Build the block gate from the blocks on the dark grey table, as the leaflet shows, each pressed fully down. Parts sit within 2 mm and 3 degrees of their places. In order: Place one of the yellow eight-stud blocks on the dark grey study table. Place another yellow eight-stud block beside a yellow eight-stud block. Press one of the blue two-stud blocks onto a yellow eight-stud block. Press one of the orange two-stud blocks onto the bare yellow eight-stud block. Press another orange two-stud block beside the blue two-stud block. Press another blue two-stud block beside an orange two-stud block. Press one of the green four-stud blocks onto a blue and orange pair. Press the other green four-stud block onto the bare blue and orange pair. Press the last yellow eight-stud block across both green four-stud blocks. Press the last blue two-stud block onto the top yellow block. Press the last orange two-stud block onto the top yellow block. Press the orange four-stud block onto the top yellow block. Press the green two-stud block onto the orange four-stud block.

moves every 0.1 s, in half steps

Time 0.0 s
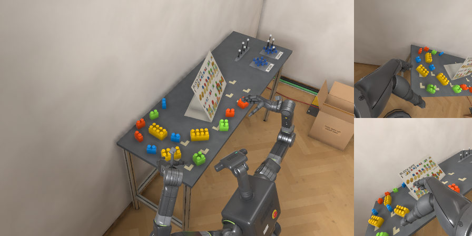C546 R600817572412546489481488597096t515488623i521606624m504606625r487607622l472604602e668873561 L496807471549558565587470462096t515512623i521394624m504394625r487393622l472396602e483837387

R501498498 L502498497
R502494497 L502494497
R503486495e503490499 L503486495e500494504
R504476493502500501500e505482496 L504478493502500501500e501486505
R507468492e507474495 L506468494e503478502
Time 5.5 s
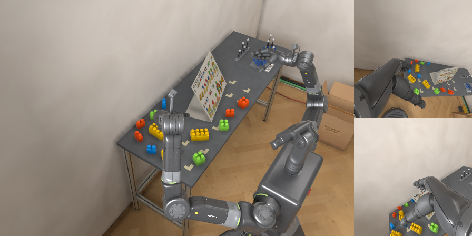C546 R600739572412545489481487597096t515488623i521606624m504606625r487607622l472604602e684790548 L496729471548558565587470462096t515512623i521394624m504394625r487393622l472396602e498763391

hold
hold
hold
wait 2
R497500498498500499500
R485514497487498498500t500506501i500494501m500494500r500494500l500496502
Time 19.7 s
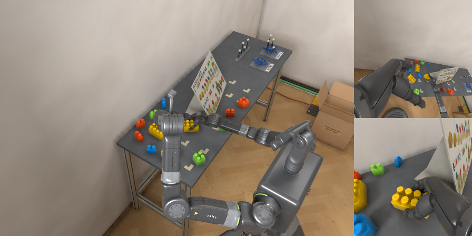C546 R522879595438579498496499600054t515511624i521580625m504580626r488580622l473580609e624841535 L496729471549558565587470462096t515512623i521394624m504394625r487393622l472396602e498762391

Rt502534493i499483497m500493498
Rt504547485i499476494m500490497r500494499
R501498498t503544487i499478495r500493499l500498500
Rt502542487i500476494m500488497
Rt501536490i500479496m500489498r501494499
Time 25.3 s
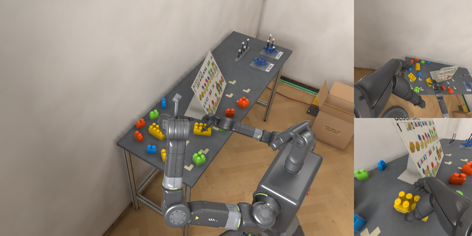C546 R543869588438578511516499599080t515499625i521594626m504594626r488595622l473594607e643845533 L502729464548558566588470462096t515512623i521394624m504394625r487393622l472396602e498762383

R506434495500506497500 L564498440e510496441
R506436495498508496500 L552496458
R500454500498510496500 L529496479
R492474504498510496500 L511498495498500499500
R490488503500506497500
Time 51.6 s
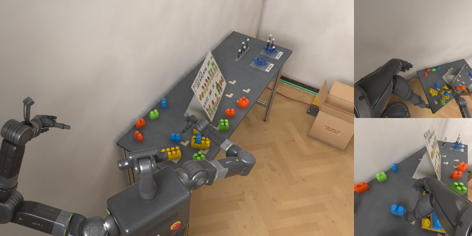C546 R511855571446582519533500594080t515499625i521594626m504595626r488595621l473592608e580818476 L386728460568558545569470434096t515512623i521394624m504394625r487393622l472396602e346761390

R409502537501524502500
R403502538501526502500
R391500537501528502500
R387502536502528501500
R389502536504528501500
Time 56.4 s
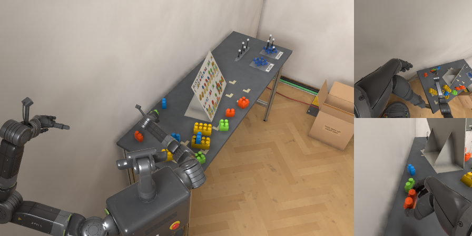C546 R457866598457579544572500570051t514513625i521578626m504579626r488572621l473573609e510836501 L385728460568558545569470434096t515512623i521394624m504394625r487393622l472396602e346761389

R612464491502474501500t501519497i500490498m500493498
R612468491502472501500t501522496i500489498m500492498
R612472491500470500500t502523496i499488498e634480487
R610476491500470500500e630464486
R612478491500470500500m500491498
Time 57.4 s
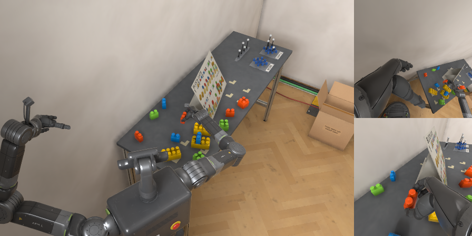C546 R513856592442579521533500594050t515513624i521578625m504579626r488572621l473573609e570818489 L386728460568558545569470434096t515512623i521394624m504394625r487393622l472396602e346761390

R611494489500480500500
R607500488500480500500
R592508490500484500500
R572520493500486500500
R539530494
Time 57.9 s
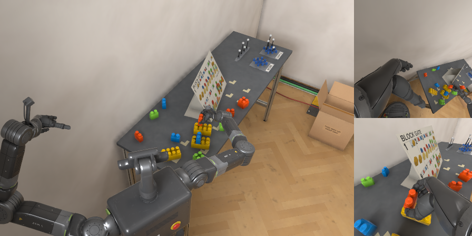C546 R540859589439579511517499599050t515513624i521578625m504579626r488572621l472573609e579809483 L386728460568558545569470434096t515512623i521394624m504394625r487393622l472396602e346761390

R512530495
R499518498
hold
hold
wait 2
Rt500522497
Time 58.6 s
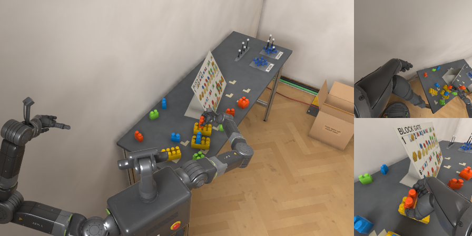C546 R541862588439579510516499599050t515513624i521578625m504579626r488572621l473573609e578812483 L386728460568558545569470434096t515512623i521394624m504394625r487393622l472396602e346761390

hold
R494496498
hold
hold
Rt501520497i500489499
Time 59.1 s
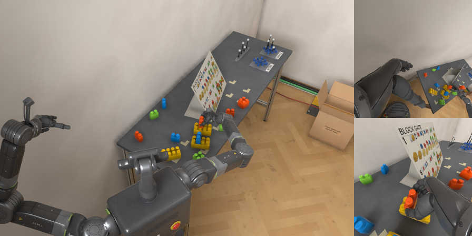C546 R540862588439579511516499599050t514513624i521578625m504579626r488572621l473573609e578812483 L386728460568558545569470434096t515512623i521394624m504394625r487393622l472396602e346761390

hold
hold
R497500497
R497502497500502500500
R497504497
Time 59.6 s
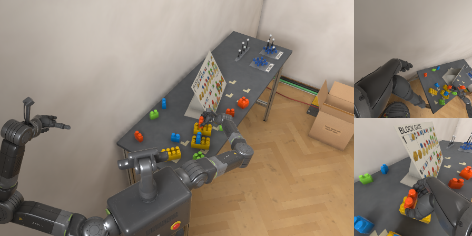C546 R540863588439579511517499599050t514513624i521578625m504579626r488572621l473573609e578812483 L386728460568558545569470434096t515512623i521394624m504394625r487393622l472396602e346761390

R499506498t501519497m501492498
R498510499
R498512499
R499514498m500492498
R499514498500500500500
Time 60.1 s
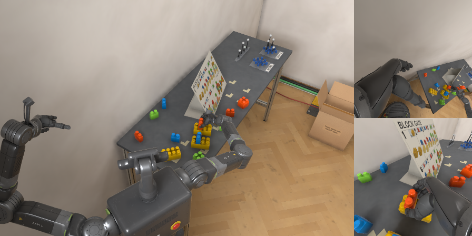C546 R540867588439579511517500599050t514513624i521578625m504579626r488572621l473573609e577815483 L386728460568558545569470434096t515512623i521394624m504394625r487393622l472396602e346761390

R498512499
R498508499
R499504498t502520497r500498500
hold
hold
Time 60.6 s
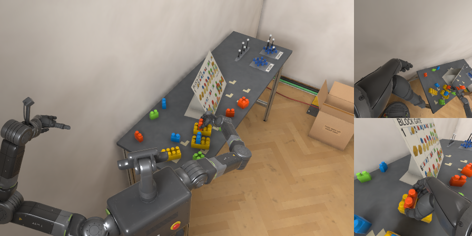C546 R539868588439578511517499599050t515513624i521578625m504579625r488571622l473573609e576816483 L386728460568558545569470434096t515512623i521394624m504394625r487393622l472396602e346761390

hold
Rt501521496
Rm500492498r499498500
Ri500488498
hold
Rt501517498i500491499m500494499
R499500498t500506500i500497500m500498500r500499500
Rt500499500i500501500m500501500r500501500l500501500
R499498498t500499500i500502500m500502500r500502500l500502500
Rt500499500i500502500m500502500r500503500l500503500
Rt500498500i500502500m500502500r500503500l500503500
Rt500495500i500505500m500505500r500508500l500507500
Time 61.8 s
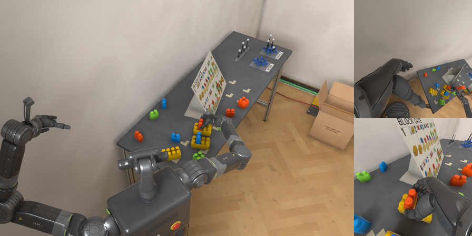C546 R540868588439579511517500599056t515510624i521581626m504581626r488575622l473576609e576816483 L386728460568558545569470434096t515512623i521394624m504394625r487393622l472396602e346761390

Rt500491500i500510500m500510500r500516500l500514500
Rt500489500i500512500m500512500r500517500l500516498
Rt500493500r500514500
Rl500506498
R501492498
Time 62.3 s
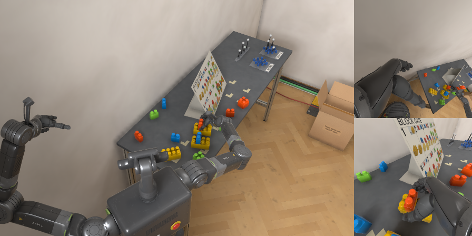C546 R539868588439579511517500599080t515499624i521594626m504594626r488595622l473592608e576816483 L386728460568558545569470434096t515512623i521394624m504394625r487393622l472396602e346761390

R501466498
R494438498
R475426501500494500500
R450434501500488500500
R423452502500482500500
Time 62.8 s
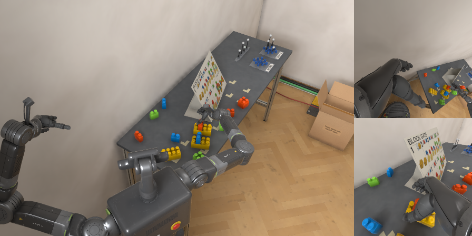C546 R533853589439579508512499599080t514499624i521594626m504594626r488595622l472595607e579809484 L386728460568558545569470434096t515512623i521394624m504394625r487393622l472396602e346761389

R405470499500478500500
R396484493500474500500
R396490484501474498500
R397494476501474498500
R398494470500472500500
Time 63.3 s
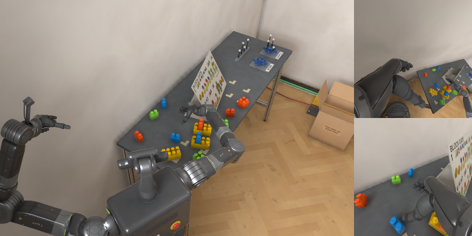C546 R506851586439579493489500599080t515499624i521594626m504594626r488595622l472595607e569815492 L386728460568558545569470434096t515512623i521394624m504394625r487393622l472396602e346761390

R401498469500472500500
R398498470500472500500
R398500472500472500500
R397500474500472500500
R399502477502472501500
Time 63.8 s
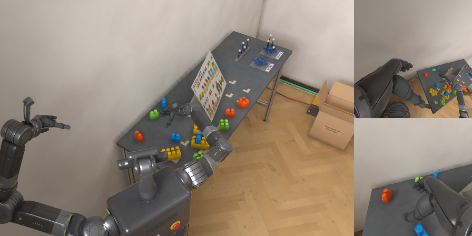C546 R479851579443579477463500593080t515499624i521594626m504594626r488595622l472595607e556822499 L386728460568558545569470434096t515512623i521394624m504394625r487393622l472396602e346761390

R399504477502472501500e432512529
R398510478500472500500
R399512481501474498500
R397520482502474499500
R405524484502478501500
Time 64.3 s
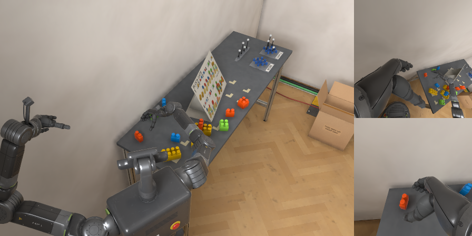C546 R452856575451580465441500581080t515499624i521594626m504594626r488595622l472595607e534825507 L386728460568558545569470434096t515512623i521394624m504394625r487393622l472396602e346761390

R417532486500482500500
R437536489500486500500
R465534492502492501500
R490526497
R502514499
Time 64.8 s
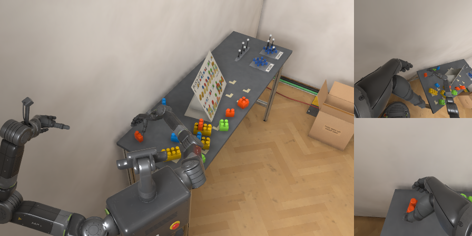C546 R441864574454580461434500575080t515499624i521594626m504594626r488595622l472595607e520826508 L385728460568558545569470434096t515512623i521394624m504394625r487393622l472396602e346761390

R504504499
hold
hold
R501498498
hold
hold
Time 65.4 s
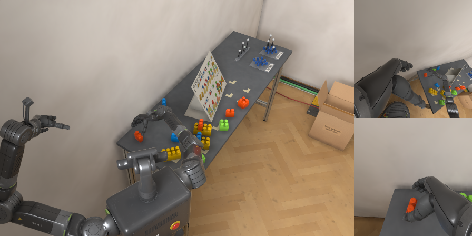C546 R441865574454580461435499576080t515499624i521594626m504594626r488595622l472595607e520826508 L386728460568558545569470434096t515512623i521394624m504394625r487393622l472396602e346761390

hold
hold
hold
R502498499
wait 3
R502522499498500499500t500506500i500495500m500495500r500495500l500495502
R502548499t500511500i500490500m500489500r500490500l500489502
R501560498t500512500i500489500m500488500r500489500l500488502
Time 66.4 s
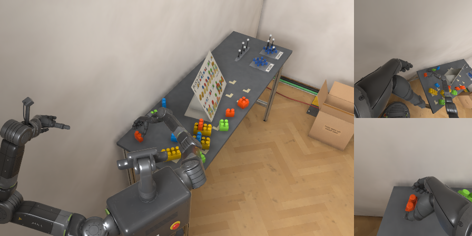C546 R442871574454580460435500576065t515507624i521587626m504587626r488588622l473586610e518827508 L386728460568558545569470434096t515512623i521394624m504394625r487393622l472396602e346761390

R501554498t500511500i500489500m500488500r500489500l500490500
R501536498t501504500i500498500m500499500r500494500l500498500
R502518499t501518498i500491499m500495499r500494500l500498500
Rt503534492i499483498m500491498
R501500498t503544485i499476495m500487496
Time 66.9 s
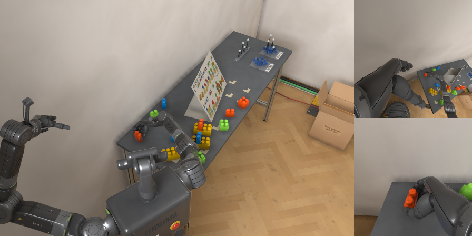C546 R442878574454580460435500576050t516516624i521581626m504581625r488578622l473580609e514828507 L386728460568558545569470434096t515512623i521394624m504394625r487393622l472396602e346761390

Rt503541486i499476495m500486497
Rt503541486i499473494m501483496r500496500l500496500
Rt503536489i500474495m501483497
Rt502531491i500479496m500485497r500495499
R501496498t501524495i500483498m500489498r500496499
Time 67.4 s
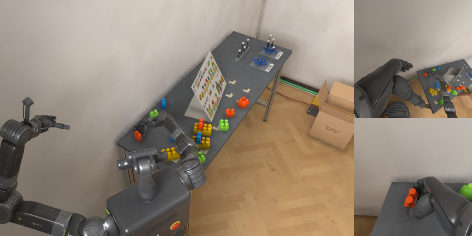C546 R442878574454580460435500576049t516517624i522581625m504581626r488573621l473576609e514828507 L385728460568558545569470434096t515512623i521394624m504394625r487393622l472396602e346761390

R501482498t500516497i499488498m500492498
R507464498t499512498i499490499m500493499r500499500
R532448496500502500500t499510498i500492499r500501500
R562444492500504500500t500513498i500490499m500493499
R586446490500508500500t501520497i500487499m500491499e604498491
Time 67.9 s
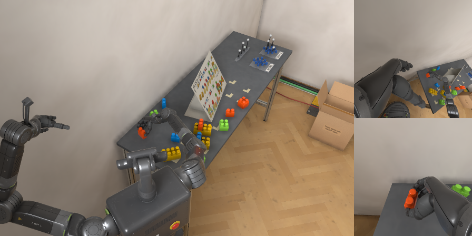C546 R450868573454580462436500577051t514514624i521580625m504580626r488572621l473576609e524829506 L385728460568558545569470434096t515512623i521394624m504394625r487393622l472396602e346761390

R597456487500510500500t502528494i499484498m500490498r500499500
R603464487499512502500t502530494i499483498m500489498r500498500
R603466487499514502500i499483497r500497500l500499500
R604472485499518502500t502528494
R604476483499522502500t502525495i500484498r500501500
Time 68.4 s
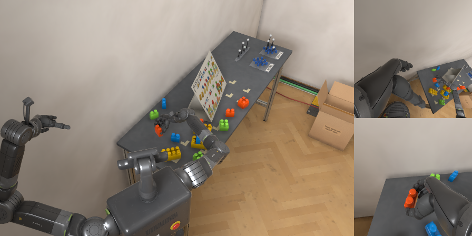C546 R477860569448580469448499586050t514515624i521580626m503580626r488569621l473575609e552826498 L386728460568558545569470434096t515512623i521394624m504394625r487393622l472396602e346761390

R607480481498526499500t501523496i500486498m501490498r500503500
R603480480498530499500t501521496m501491498
R590478483500528500500t501520496i500487498r500500501
R575478485500524500500i500488498r500498500e573420466
R566480487499522502500t501519496e559412475
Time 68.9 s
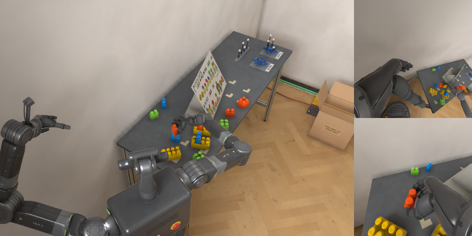C546 R500855565442580483471500596050t514515624i521580625m504580626r488571622l473575609e577811486 L386728460568558545569470434096t515512623i521394624m504394625r487393622l472396602e346761390

R556480490500520500500t501522496i499487498r500501500e546422475
R546482490500518500500t502524495i499486498e533458472
R541482488498516499500t502527495i499485498m500490498r500501500e524500465
R544484489498516499500r500499500e520532456
R561480490500522500500e518556441
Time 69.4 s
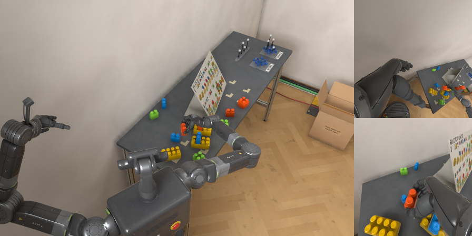C546 R513850563440579493487499599050t514515624i521580625m504580626r488571622l473575609e585804477 L386728460568558545569470434096t515512623i521394624m504394625r487393622l472396602e346761390

R585478486500528500500t502526495e520560425
R602482484500532500500t502524495i500485498r500501500
R606492485500530500500
R595506486500524500500t502522496i500486498m500491498
R575522489500518500500
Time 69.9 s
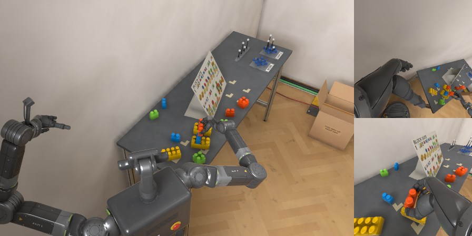C546 R538848559439579509513499599050t515515624i521580625m504580626r488572622l473575609e589817457 L386728459568558545569470434096t515512623i521394624m504394625r487393622l472396602e346761390

R547542494500512500500i499487498r500499500
R519560499
R500558500e495512496
R496542499
R498522499
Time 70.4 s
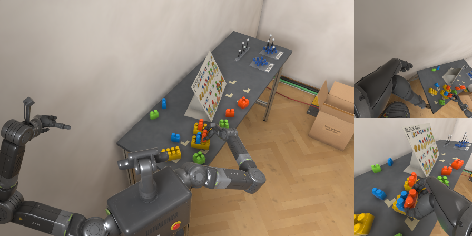C546 R543861558439579511516499599050t515515624i521580625m504580626r488571622l473575609e588821453 L386728460568558545569470434096t515512623i521394624m504394625r487393622l472396602e346761390

hold
R498498499
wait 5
R496498501t500522496m501491498r500501500
hold
R496498501
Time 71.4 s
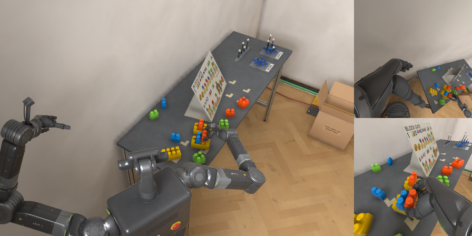C546 R543862559439579511516499599050t514515624i521580625m504580626r488572622l473575609e587822453 L386728459568558545569470434096t515512623i521394624m504394625r487393622l472396602e346761390

hold
hold
R494502500499502498500
R489504503497502497500
R489506503
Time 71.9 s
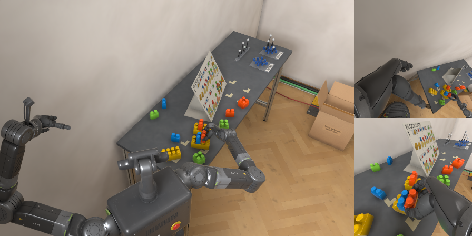C546 R541863559440580510517500599050t514515624i521580625m504580626r488572622l473575609e587821454 L386728459568558545569470434096t515512623i521394624m504394625r487393622l472396602e346761390

R496508501
R499512498
R499512498
R496512499
R496510501
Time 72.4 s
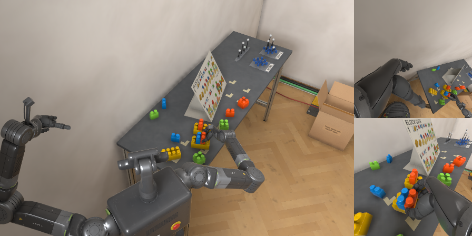C546 R541866559440580510517500599050t514515624i521580625m504580626r488572622l473575609e587822455 L386728459568558545569470434096t515512623i521394624m504394625r487393622l472396602e346761390

R496508501
R498506499
R501506498
R501506498t502522496i500487498r500499500
hold
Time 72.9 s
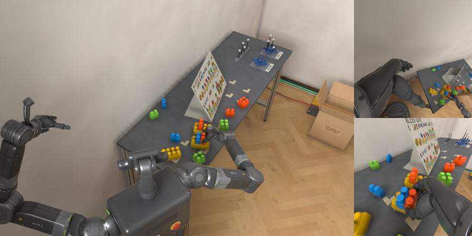C546 R541868559440580510517500599050t514515624i521580625m504580626r488572621l473575609e586823455 L386728459568558545569470434096t515512623i521394624m504394625r487393622l472396602e346761390

R498504499
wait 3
R499502498t501512498i500493499m500495499
R499500498t500499500i500499500m500499500
Ri500501500m500501500r500501500l500501500
Rt500499500i500502500m500502500r500502500l500502500
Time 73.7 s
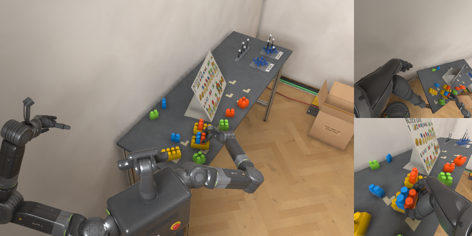C546 R541868559441580510517500599053t515512624i521580625m504581626r488571621l473575609e586823455 L386728459568558545569470434096t515512623i521394624m504394625r487393622l472396602e346761390

Rt500499500i500503500m500503500r500503500l500503500
Rt500498500i500503500m500503500r500504500l500504500
Rt500492500i500508500m500508500r500514500l500512500
Rt500487500i500512500m500512500r499524499l500514498
Ri500509500m500509500r499519500l500511498
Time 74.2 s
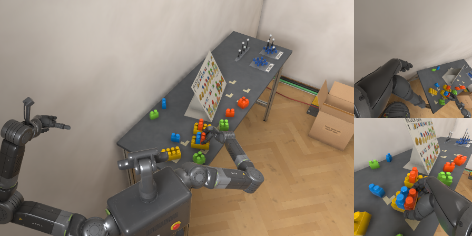C546 R541868559441580510517500599070t515505624i521590625m504590626r488587622l472589609e586823455 L386728460568558545569470434096t515512623i521394624m504394625r487393622l472396602e346761390

Rr499509500l500507497
R498496501
R498474501r500499500
R498446499t500501500
R506428502500504500500
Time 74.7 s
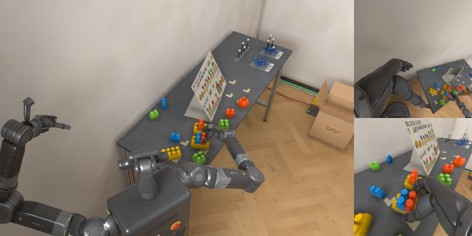C546 R541863559440580510517500598080t514499624i521594625m504594626r487595621l473592608e587822455 L386728460568558545569470434096t515512623i521394624m504394625r487393622l472396602e346761390

R514426504500506500500e513476499
R533438507501514498500
R554452506501522496500
R571460507503526497500
R576466504503526497500
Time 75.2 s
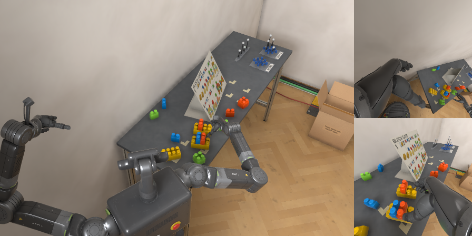C546 R553848561444581520532499595079t515499624i521594625m504594626r487595621l473592608e589819451 L386728460568558545569470434096t515512623i521394624m504394625r487393622l472396602e346761390

R565474503501522496500
R551482502501518496500
R529490500501510498500
R510496501
R500498500
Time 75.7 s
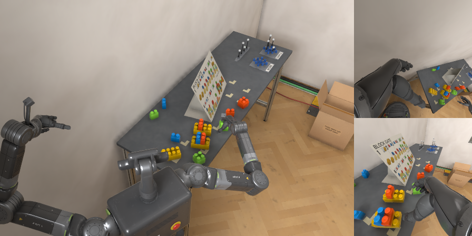C546 R565845561449581527544498590079t515500624i521594625m504594626r487595621l473592608e590819449 L386728459568558545569470434096t515512623i521394624m504394625r487393622l472396602e346761390

hold
hold
hold
B499500501
B497498505
B493494513
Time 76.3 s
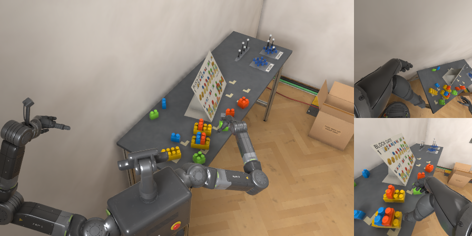C546 R563844562449581527543498590079t515500624i521594625m504594626r487595621l473592608e590819449 L386728458568558546570470435096t515512623i521394624m504394625r487393622l472396602e346761389

B488490522
B483486530
B479482537
B475478544
B471475552
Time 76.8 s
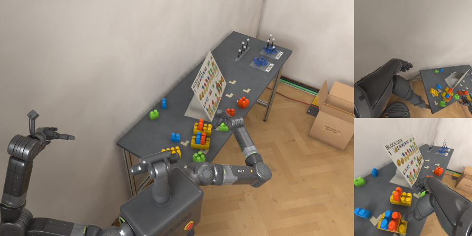C546 R556844569445581520531498595079t515500624i521594625m504594626r487595621l473592608e596819459 L393728443561558554578470445096t515512623i521394624m504394625r487393622l472396602e361761371

B467471559
B465468565
R502500501500502500500 B463466570
B460464575
R499500502500500500500 B457462578
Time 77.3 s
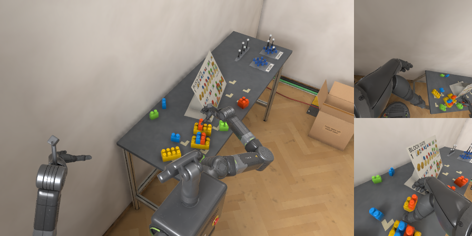C546 R538844580442581506507498600079t515500624i521594625m504594626r487595621l473592608e603819483 L412728417546558568589470466096t515512623i521394624m504394625r487393622l472396602e397761341

B456460581
B455458585
B454457586
B454457585
B454458584
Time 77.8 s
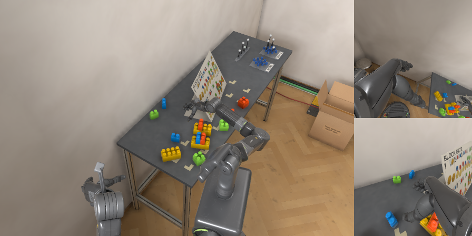C546 R513844587443581488476497597079t515500624i521594625m504594626r487595621l473592608e605819514 L443728394523558578595470495096t515512623i521394624m504394625r487393622l472396602e451761316

L494500502 B455458584
B456459583
B458461580
B459463576
B461465571
